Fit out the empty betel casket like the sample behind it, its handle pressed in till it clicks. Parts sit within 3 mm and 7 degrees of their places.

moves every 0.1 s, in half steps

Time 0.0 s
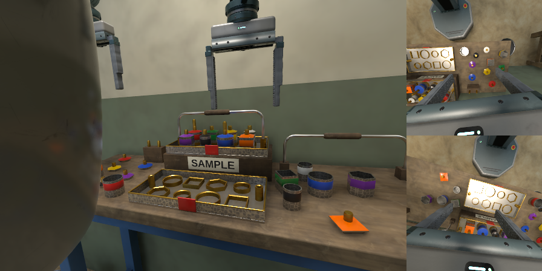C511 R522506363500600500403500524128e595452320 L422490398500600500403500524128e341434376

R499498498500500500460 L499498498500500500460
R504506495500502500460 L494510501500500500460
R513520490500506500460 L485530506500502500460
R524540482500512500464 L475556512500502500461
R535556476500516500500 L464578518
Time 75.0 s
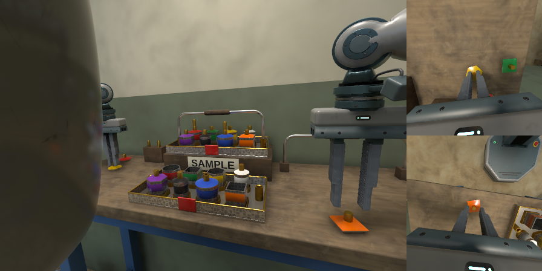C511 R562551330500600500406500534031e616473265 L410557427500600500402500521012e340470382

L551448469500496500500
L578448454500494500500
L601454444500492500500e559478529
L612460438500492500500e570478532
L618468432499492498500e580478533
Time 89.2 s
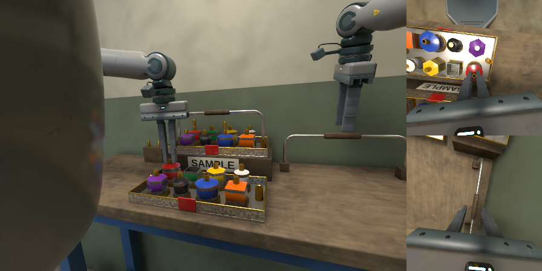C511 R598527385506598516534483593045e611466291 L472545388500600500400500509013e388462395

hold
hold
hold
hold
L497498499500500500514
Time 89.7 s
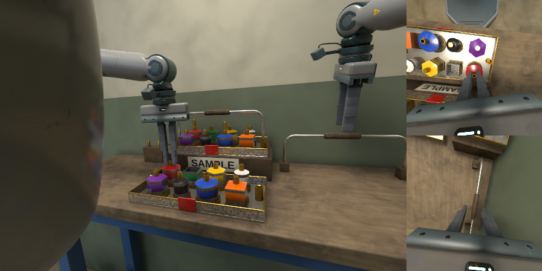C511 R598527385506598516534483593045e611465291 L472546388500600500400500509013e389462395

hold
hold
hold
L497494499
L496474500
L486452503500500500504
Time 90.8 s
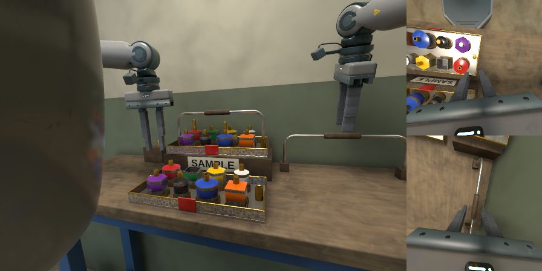C511 R598527385506598516534483593045e611465291 L458536395500600500400500509031e373457393

L366508563
L365516562e385516466
L365520562e392514462
L365522562e400514460
L366522563
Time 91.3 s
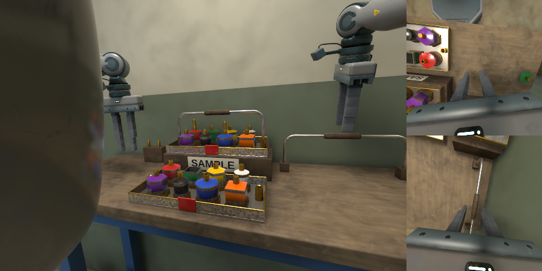C511 R598527385506598516534483593045e611466291 L431539407500600499400500510031e349460386

L366522563
L366522563
L365524562
L365524562e433514457
Re498494508 L369524561
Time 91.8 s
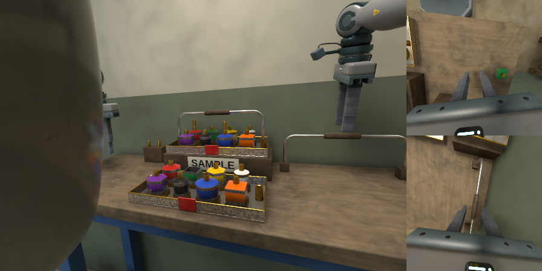C511 R598527385506598516534483593045e611466291 L405544420501600499400501510031e332464377

L376524557
L391524551503500501500
L409528542
L436526529
L461522517
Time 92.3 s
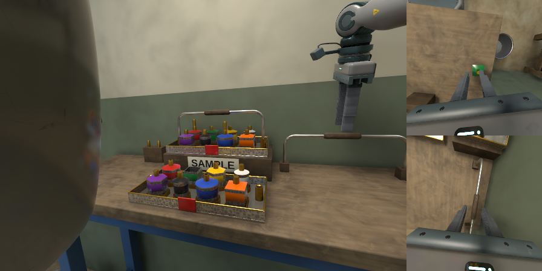C511 R598526385506598516534483593045e611465291 L384550430501600500400501510031e324466371

L482514508
hold
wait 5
L501498497
hold
hold
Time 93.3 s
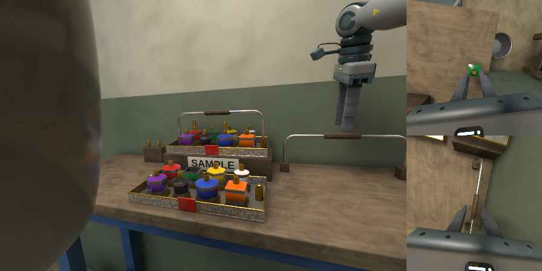C511 R598526385506598516534483593045e611465291 L382552432500600500400500510031e324467371

L501498497
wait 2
L499512498
L498528497
L498536497
L499534498
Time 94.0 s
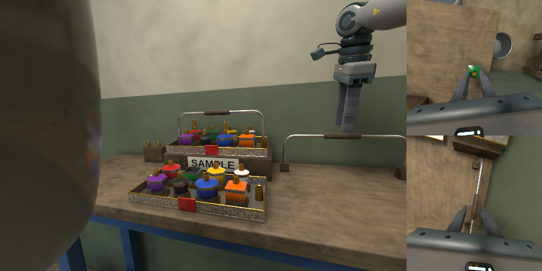C511 R598527385506598516534483593045e611465291 L382555431500600500400500510031e324469371

L501522497
hold
hold
L499498498500500500469
hold
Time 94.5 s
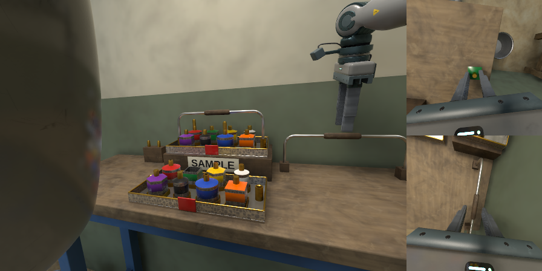C511 R598527385506598516534483593045e611465291 L382558431500600500400500510014e324470371

hold
hold
L501494497
L510478492
L524460486
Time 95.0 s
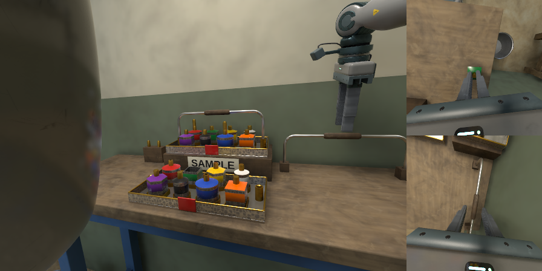C511 R598527385506598516534483593045e611465291 L383557431500600500400500510012e324470371

L552448474
L582446461500502500500
L603452450e546476534
L616458445
L621464442
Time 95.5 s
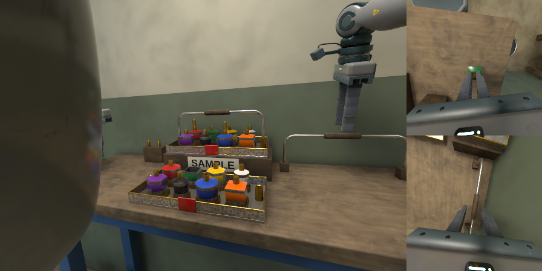C511 R598527385506598516534483593045e611465291 L400547423500600500401500510012e329465375

L624468440500502500500
L623472438e575484545
L625476437e583482546
L624476440499502498500e589480544
L626476439
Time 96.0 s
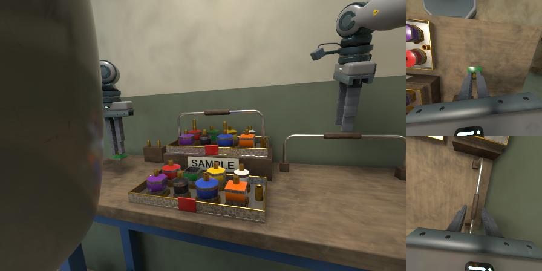C511 R598527385506598516534483593045e611466291 L425542411499600501401499511012e344462384

L626476439
L625478437499502498500
L624478440
L624476440e616486532
L623478438500502500500e620482527
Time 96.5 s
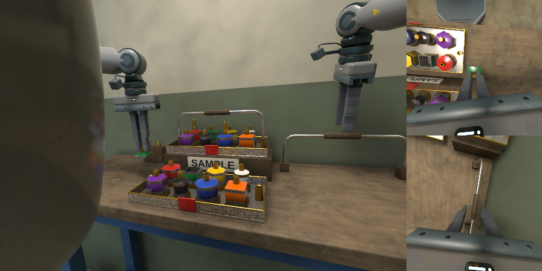C511 R598527385506598516534483593045e611466291 L451538400500600500401500512012e365459391

L623478438e625484522
L623482438500502500500e626490517
L624484440499502498500e629492510
L623494441
L615504443499502498500
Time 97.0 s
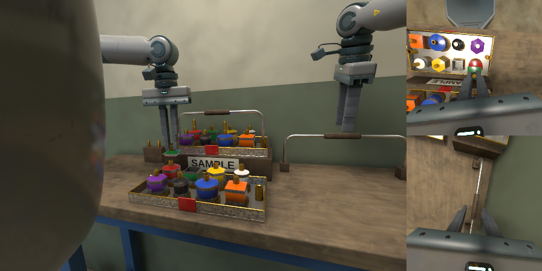C511 R598527385506598516534483593045e611466291 L476535388499600500401499513012e390456395

L596522451
L573534462
L545538475
L523532487
L508520493
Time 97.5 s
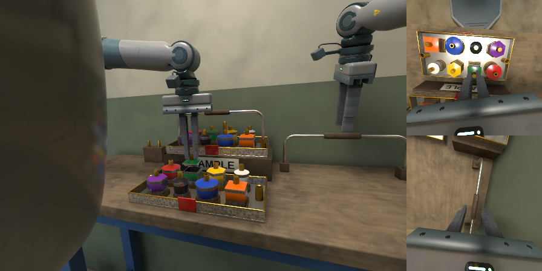C511 R598527385506598516534483593045e611466291 L489541382499600500401499514012e405460394

L501510497
hold
hold
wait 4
L495498498
hold
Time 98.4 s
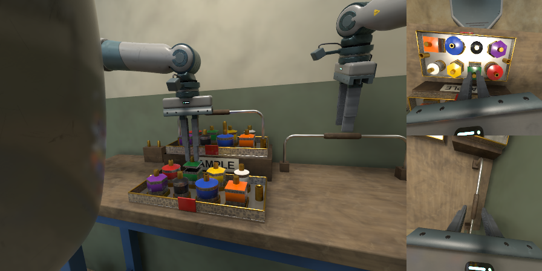C511 R598527385506598516534483593045e611466291 L489542382500600500401500514012e406461394

hold
hold
hold
L499504498502502499500
L499510498502504499500
L498516497
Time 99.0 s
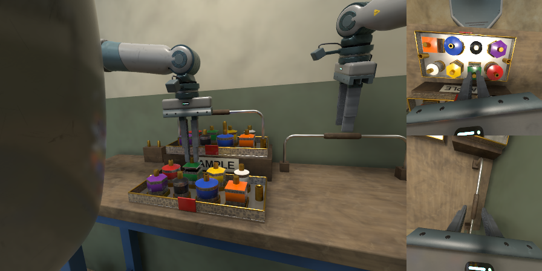C511 R598527385506598516534483593045e611466291 L489544382500600500401500515012e406461394

L497516499
L497514499
L497510499
L497506499
hold
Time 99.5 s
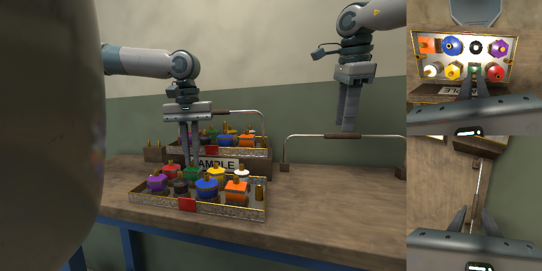C511 R598527385506598516534483593045e611466291 L488546382500600500401500516012e406463395

hold
hold
L497500499500500500515
hold
hold
hold
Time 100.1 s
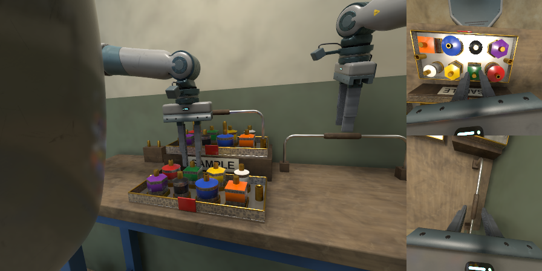C511 R598527385506598516534483593045e611466291 L488546382500600500401500516027e406464395

L497486499
L497464499e499474498
L490438510
L480418530
L464418554500500500503
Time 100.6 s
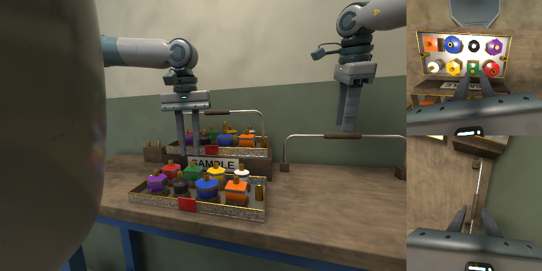C511 R598527385506598516534483593045e611465291 L487537384500600500401500516027e404458394

L449428581
L439444596
L434458608
L432472611
L430482612e449498499
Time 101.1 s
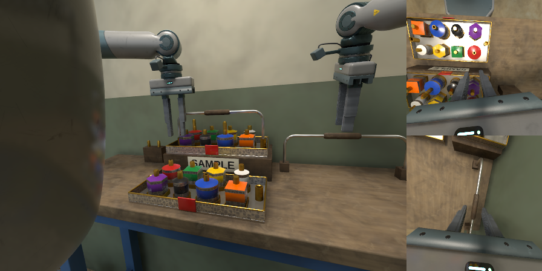C511 R598527385506598516534483593045e611466291 L475528404500600500401500516030e392454394

L428488613
L427492616
L427496616
L427502616
L430510612
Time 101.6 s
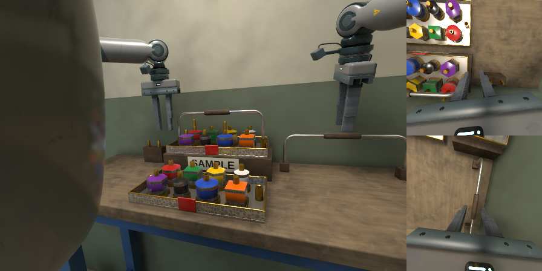C511 R598527385506598516534483593045e611466291 L461527428500600499401500516030e383455394

L431518607
L441528595
L451540576e504526503
L465544552
L480538530
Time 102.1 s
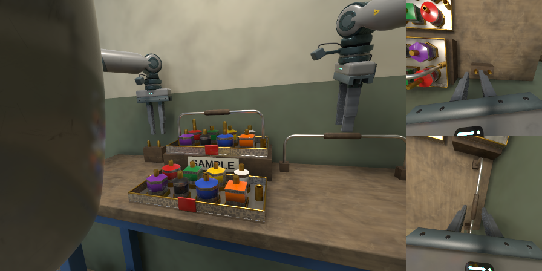C511 R598527385506598516534483593045e611466291 L451534444500600499401500516030e382460395

L491526512
hold
L497506499
hold
hold
hold
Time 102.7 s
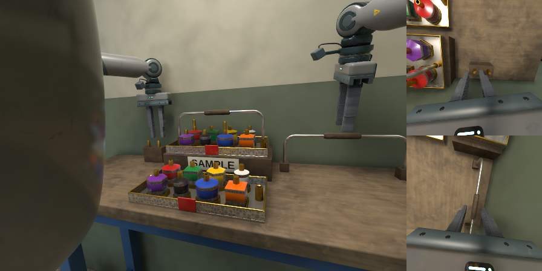C511 R598527385506598516534483593045e611465291 L451537445500600500401500516030e382462395

L496518497
L496536497
L496548497502500499500
L496544497
L496530497
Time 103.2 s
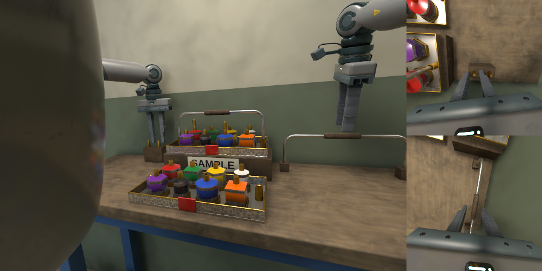C511 R598527385506598516534483593045e611465291 L451543445500600500401500516030e382466395

hold
hold
L498500497500500500470
hold
hold
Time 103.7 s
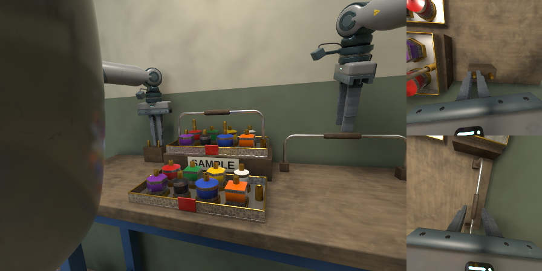C511 R598527385506598516534483593045e611465291 L451545445500600501401500516012e382467395

hold
L497496499
L497484499
L497468499
L497446499
L498430497e503460496
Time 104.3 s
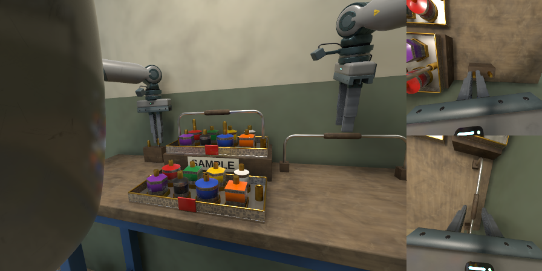C511 R598527385506598516534483593045e611465291 L451541445500600501401500516011e381465395

L498414497
L500406491
L508402468
L519404439
L530422406
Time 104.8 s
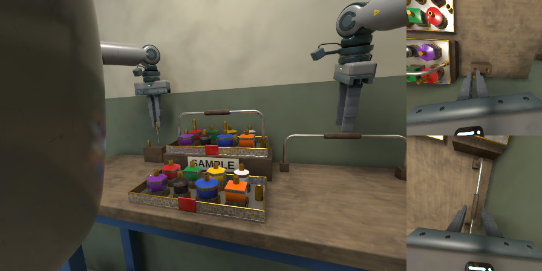C511 R598527385506598516534483593045e611466291 L452524442500600501401500516011e380455394

L540446384e491460491
L543474368
L548492364
L548506361
L548512361
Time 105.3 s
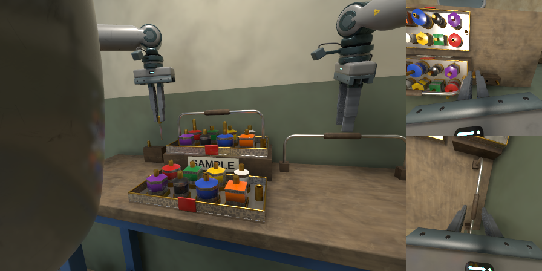C511 R598527385506598516534483593045e611466291 L461517417500600502401500516011e379449393

L548516364e531498503
L544518370e531498503
L539520385e534502504
L532522402e534504504
L524522432
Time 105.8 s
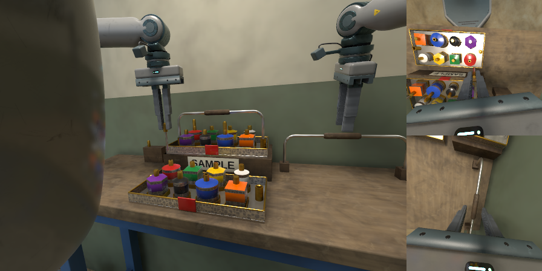C511 R598527385506598516534483593045e611466291 L470521393500600501401500516011e385448393

L513522458
hold
L500508491
hold
hold
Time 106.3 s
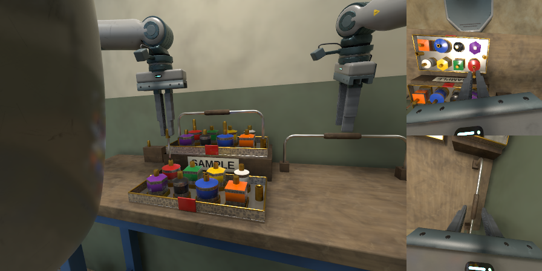C511 R598527385506598516534483593045e611466291 L472524388500600501401500516011e387449393

hold
L499502498
L500508500499500498500
L500512500
L497514499
L497514499
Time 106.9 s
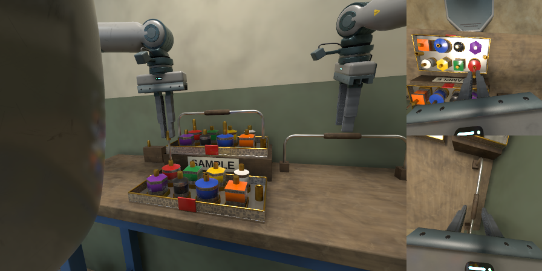C511 R598527385506598516534483593045e611466291 L472526388501600500401501516011e387451394

L496512497
L497508499
hold
hold
hold
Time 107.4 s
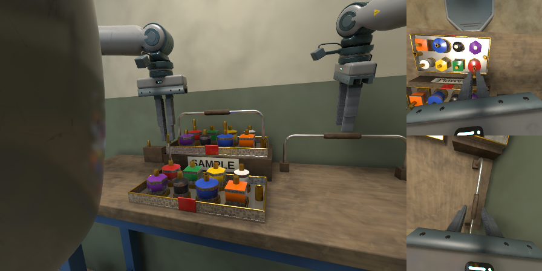C511 R598527385506598516534483593045e611466291 L472528388501600500401501516011e387452394

L498514497
L498530497
L498546497
L497552499
L497552499
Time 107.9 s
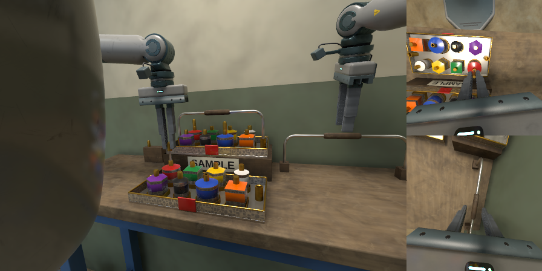C511 R598527385506598516534483593045e611466291 L472535388501600500401501516011e387456395

L496546497
L498534497
L498522497500500500515
L499510498
L497504499
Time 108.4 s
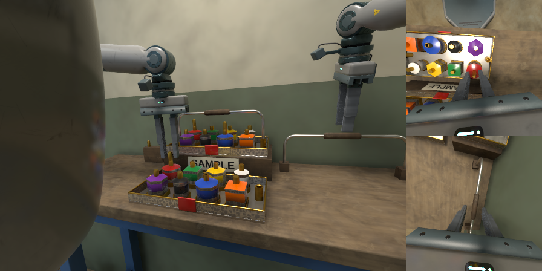C511 R598527385506598516534483593045e611466291 L472541388500600500401500516026e388460395

hold
L497496499
L497476499e503482498
L496452505
L482440529
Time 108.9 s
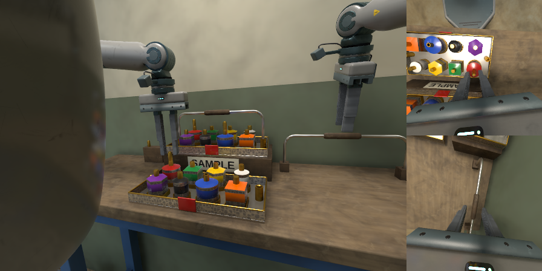C511 R598527385506598516534483593045e611466291 L472537388500600500401500516026e388458395

L466440558500500500504
L448456588
L440472607
L436486616
L434496617e461508496
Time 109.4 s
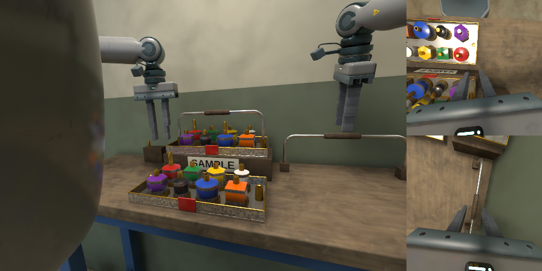C511 R598527385506598516534483593045e611466291 L462531407501600499401501516030e379455394

L433502618
L433504618
L432506620
L434508619
L434510617501500502500
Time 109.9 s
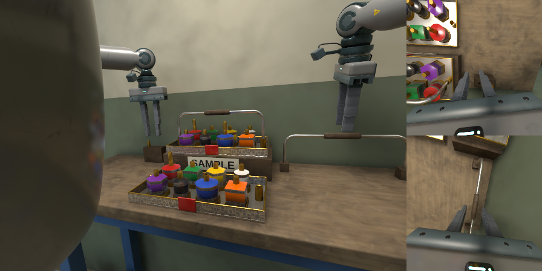C511 R598527385506598516534483593045e611465291 L449532431501600499401501516030e373458393

L438512610
L444514597e515516503
L453514581e518514504
L467516555e515512503
L479516532
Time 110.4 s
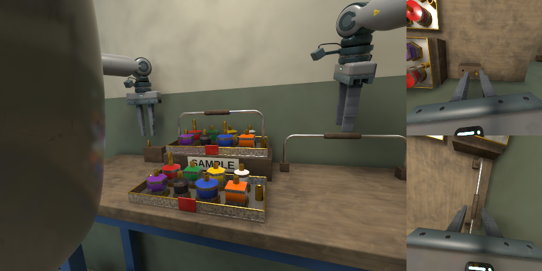C511 R598527385506598516534483593045e611466291 L440535448500600499401500516030e374461394

L488514516
L494508506503500501500
hold
hold
hold
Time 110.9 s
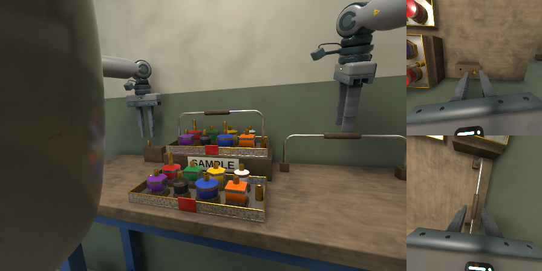C511 R598527385506598516534483593045e611465291 L439537450499600500401499516030e375462394

L498518497
L496536497
L496548497
L497544499501500497500
L498530497
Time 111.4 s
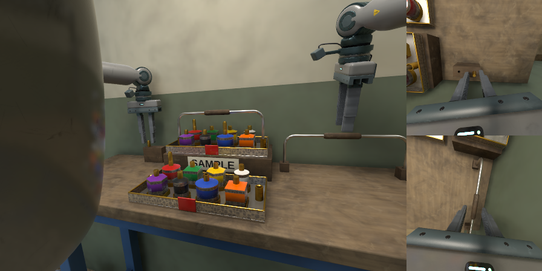C511 R598527385506598516534483593045e611465291 L439544450500600500401500516030e375466394

L498514497
hold
L497498499500500500470
hold
hold
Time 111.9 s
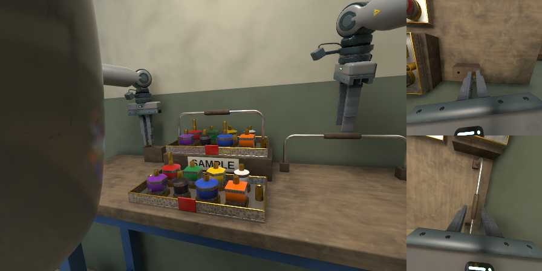C511 R598527385506598516534483593045e611465291 L439545450500600500401500516011e374467394

hold
L498496497
L498484497
L498466497
L497444499
L497428499e505460497
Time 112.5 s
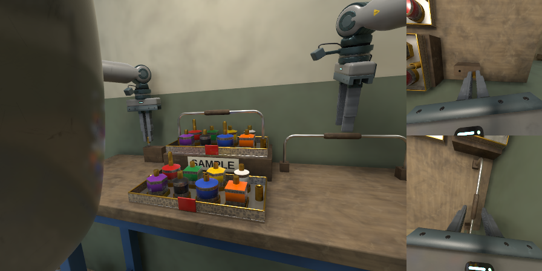C511 R598527385506598516534483593045e611465291 L439539450500600500401500516011e374465394

L498412497
L501400493
L512390473
L527388450
L546404422
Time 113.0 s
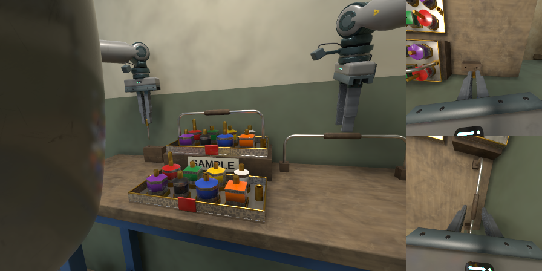C511 R598527385506598516534483593045e611466291 L442520445500600500401500516011e374454393

L560428398e510454494
L572458382e516464496
L575478376
L578496372
L578506372
